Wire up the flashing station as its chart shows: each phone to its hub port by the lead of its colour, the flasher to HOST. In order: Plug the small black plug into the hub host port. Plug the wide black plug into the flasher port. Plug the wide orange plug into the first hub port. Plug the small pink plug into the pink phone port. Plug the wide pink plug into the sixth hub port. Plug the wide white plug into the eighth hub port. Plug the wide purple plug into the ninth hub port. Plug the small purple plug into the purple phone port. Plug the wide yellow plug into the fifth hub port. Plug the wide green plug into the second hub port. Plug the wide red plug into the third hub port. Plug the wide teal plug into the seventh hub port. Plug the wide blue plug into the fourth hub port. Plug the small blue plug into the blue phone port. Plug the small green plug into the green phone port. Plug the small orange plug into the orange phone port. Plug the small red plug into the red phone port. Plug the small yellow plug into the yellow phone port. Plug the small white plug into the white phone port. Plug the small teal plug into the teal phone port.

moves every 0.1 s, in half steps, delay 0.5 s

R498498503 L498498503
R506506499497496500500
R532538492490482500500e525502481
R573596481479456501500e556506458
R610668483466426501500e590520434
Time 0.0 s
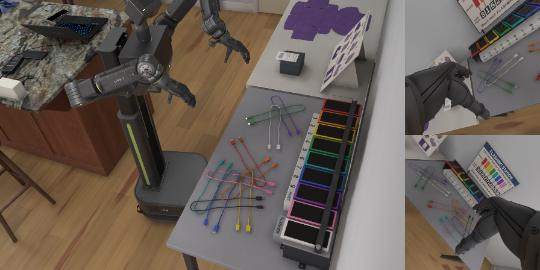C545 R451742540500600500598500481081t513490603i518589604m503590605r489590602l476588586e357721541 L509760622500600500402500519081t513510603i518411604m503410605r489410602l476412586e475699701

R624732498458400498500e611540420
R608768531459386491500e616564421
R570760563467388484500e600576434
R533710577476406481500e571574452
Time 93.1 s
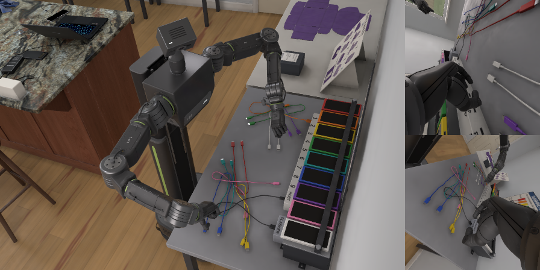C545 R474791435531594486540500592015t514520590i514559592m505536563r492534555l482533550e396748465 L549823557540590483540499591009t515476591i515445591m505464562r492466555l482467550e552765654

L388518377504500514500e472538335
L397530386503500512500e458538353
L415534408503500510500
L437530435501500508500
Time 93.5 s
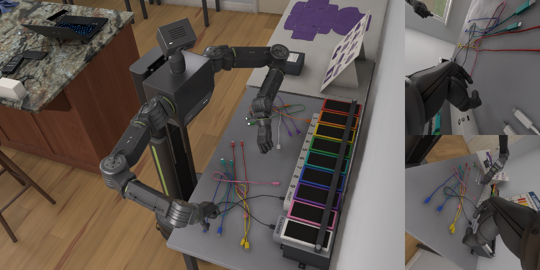C545 R474791435531594486540500592015t514520590i514559592m505536563r492534555l482533550e396749465 L530823535533593486540499592009t515476591i515445591m505464562r492466555l482468551e557772625

L464520464
L484510485
L497504498
hold
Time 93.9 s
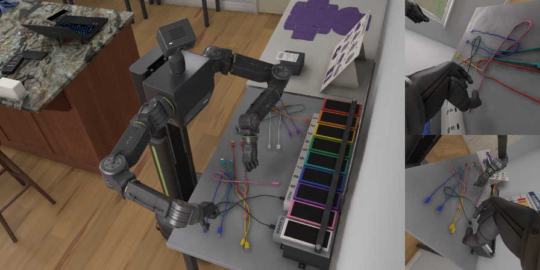C545 R474791435531594486540500592015t514520590i514559592m505536563r492534555l482533550e396748465 L512826515526596489540499592009t515476591i515445591m505464562r492466555l482468551e552778600

hold
hold
hold
hold
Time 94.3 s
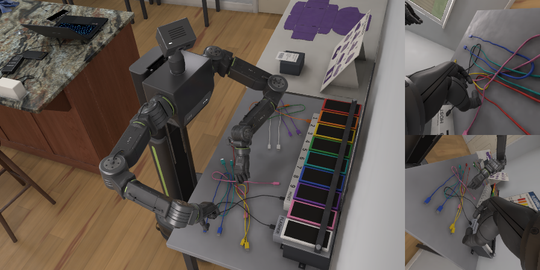C545 R474791435531594486540500592015t514520590i514559592m505536563r492534555l482533550e396748465 L505829508524597490540500592009t515476591i515445591m505464562r492466555l482468551e549781594

L502500504
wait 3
L496504492
L491508483
L487512474
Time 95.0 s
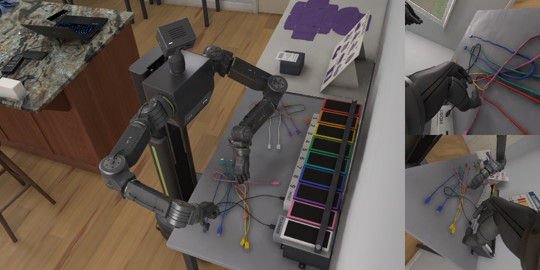C545 R474791435531594486540500592015t514520590i514559592m505536563r492534555l482533550e396748465 L506830508523597490540500592009t515476591i515445591m505464562r492466555l482468551e549781594

L485516473
L490524480
L495532493
L503530510
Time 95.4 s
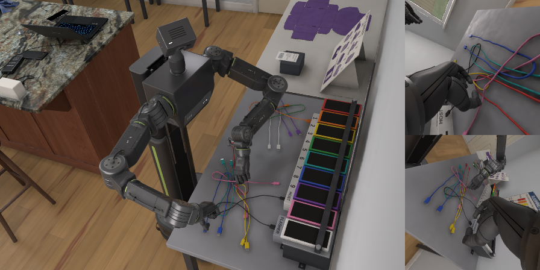C545 R474791435531594486540500592015t514520590i514559592m505536563r492534555l482533550e396748465 L505830507523597490540500592009t515476591i515445591m505464562r492466555l482468551e548781593

L507522523
L509512530
L508508532
L505508522
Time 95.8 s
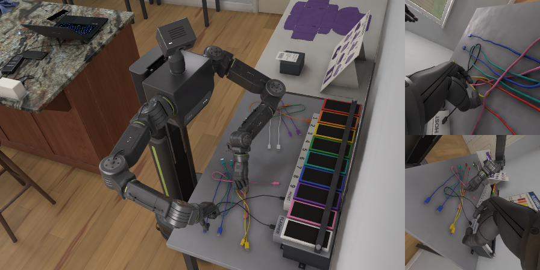C545 R473791435531594486540500592015t514520590i514559592m505536563r492534555l482533550e396748465 L503834503523597490540500592009t515476591i515445591m505464562r492466555l482468551e545784590

L503512512
L501512506
L499512504
hold
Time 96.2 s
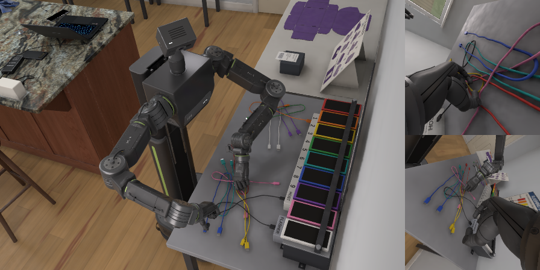C545 R474791435531594486540500592015t514520590i514559592m505536563r492534555l482533550e396748465 L505837506524597489540500592009t515476591i515445591m505464562r492466555l482468551e546786594

hold
hold
Lt500501500
hold
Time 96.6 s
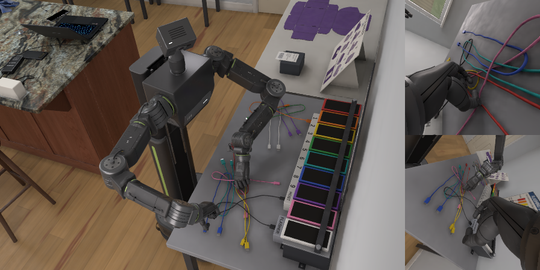C545 R473791435531594486540500592015t514520590i514559592m505536563r492534555l482533550e396748465 L505839508523597490540500592008t515475591i515445591m505464562r492466555l482468551e546787595

L500502503
L500504503
L500506503i500501501
L500506503
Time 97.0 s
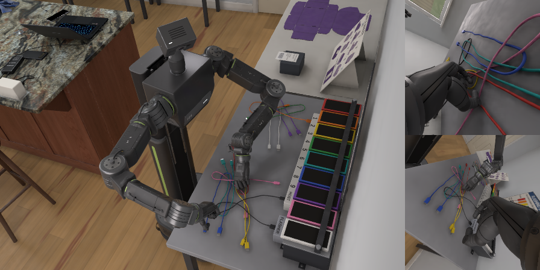C545 R474791435531594486540500592015t514520590i514559592m505536563r492534555l482533550e396748465 L505840508523597490540500592009t514475591i515445591m505464562r492466555l482468551e546787595

L500498503
Lt501500500
hold
L500500503
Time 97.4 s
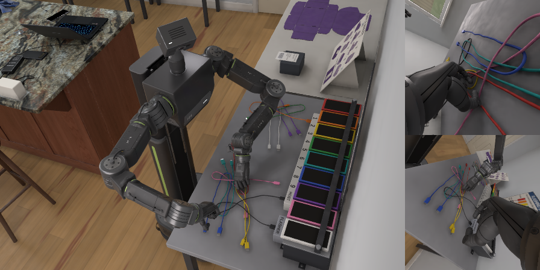C545 R473791435531594486540500592015t514520590i514559592m505536563r492534555l482533550e396748465 L505840508523597489540500592009t514476590i515445591m505464562r492466555l482468551e546787595

hold
hold
hold
hold
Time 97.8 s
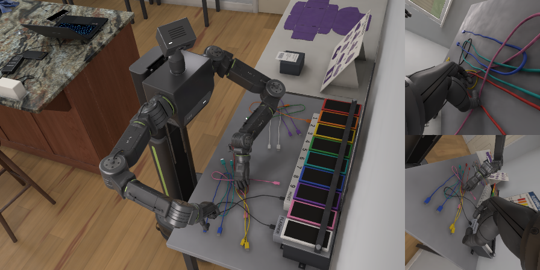C545 R474791435531594486540500592015t514520590i514559592m505536563r492534555l482533550e396748465 L505840508523597490540500592009t515476590i515445592m505464562r492466555l482468551e546787595

Lt500500501
hold
hold
hold
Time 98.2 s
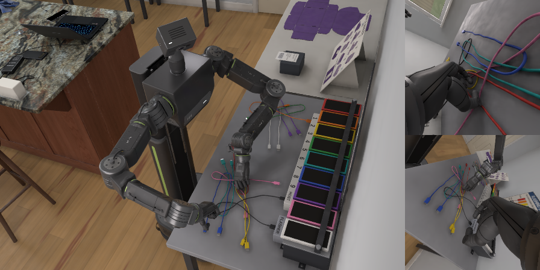C545 R474791435531594486540500592015t514520590i514559592m505536563r492534555l482533550e396748465 L505840508523597490540500592009t515476590i515445592m505464562r492466555l482468551e546787595

hold
Lt500495500i501506500
hold
hold
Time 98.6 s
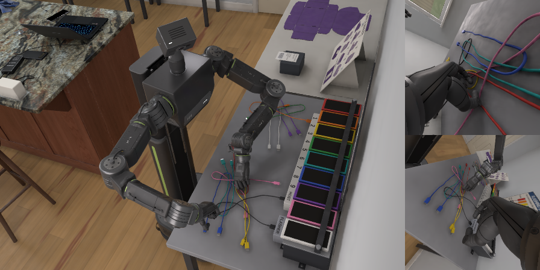C545 R474791435531594486540500592015t514520590i514559592m505536563r492534555l482533550e396748465 L505840508523597490540500592009t515476591i515445592m505464562r492466555l482468551e546787595

Li500505500
Li500505500
Lt500498499i500505500
Lt500496500i501505500
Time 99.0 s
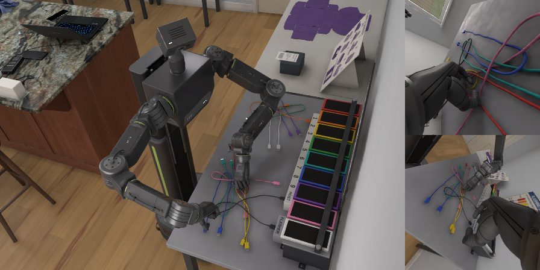C545 R474791435531594486540500592015t514520590i514559592m505536563r492534555l482533550e396748465 L505840508523597490540500592004t514473591i515449592m505464562r492466555l482468551e546787595

Li501505500
Lt500496500i501505499
Lt500495499
Lt500499499i500501499
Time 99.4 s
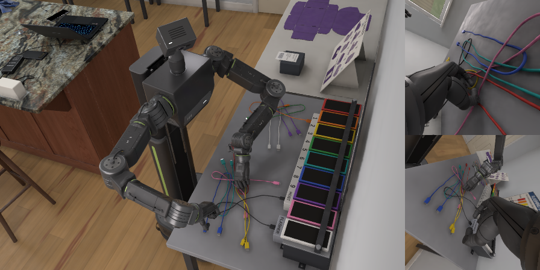C545 R474791435531594486540500592015t514520590i514559592m505536563r492534555l482533550e396748465 L505840508523597490540500592000t515471591i516454592m505464562r492466555l482468551e546787595

Lt501490494i502510494m500500499r500500499l500500499
Lt503481486i504518485m501500497r500500497l501500498
Lt505474479i506523478
Lm500500497l501500498
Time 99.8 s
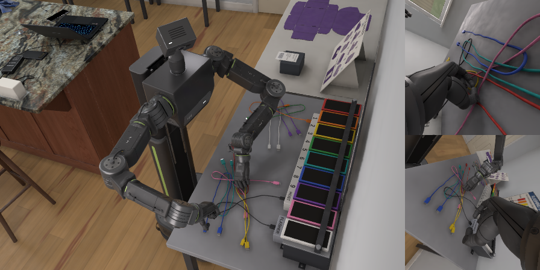C545 R473791435531594486540500592015t514520590i514559592m505536563r492534555l482533550e396748465 L505840508523597490540500592000t515468592i516457592m505464562r492466555l482468551e546787595

Lm500500497r500500498l501500498
Lr500500498
Lm500500497r500500498l500500498
Lr500500498l500500498
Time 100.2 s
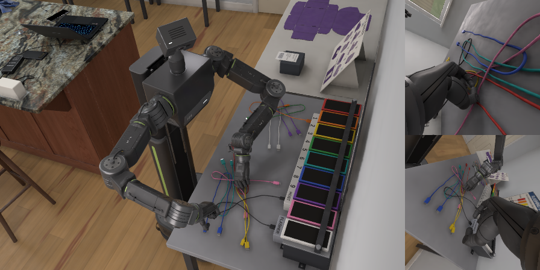C545 R474791435531594486540500592015t514520590i514559592m505536563r492534555l482533550e396748465 L505840508523597490540500592000t515468591i516458591m506464560r492466553l483468549e546787595

Lm500500497r500500498l500500498
Lr500500498l500500498
Lr500499498l500499498
Lm500499499
Lm500499499
Lr499499499l500499499
Lm500499499
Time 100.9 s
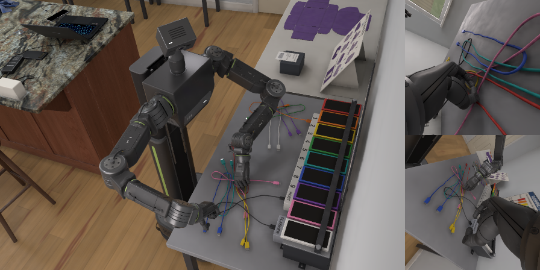C545 R474791435531594486540500592015t514520590i514559592m505536563r492534555l482533550e396748465 L505840508523597490540500592000t515467591i516458591m506464555r492466550l483467545e546787595

hold
Lr500499499l500499500
hold
hold
